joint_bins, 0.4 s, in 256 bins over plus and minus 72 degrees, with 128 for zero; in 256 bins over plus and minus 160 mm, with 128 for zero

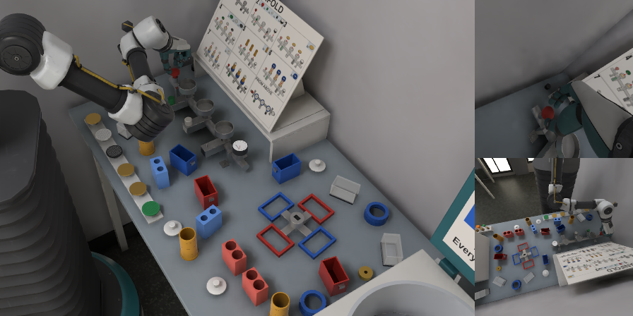R joints -6 44 103 15 -69 53, 414 -499 102, 0 0 -100, 77 -64 0, 30, tips 15 25 124, 24 69 125, 6 69 126, -10 40 65, -21 39 59. Torso joints 424. Base. Camera -962 -461 1186, 66 -12 -74, -17 -99 0

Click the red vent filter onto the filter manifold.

128 128 128 128 128 128 43 128 131 128 128 123 128 128 122 128 128 128 128 128 128 128 128 128 128 128
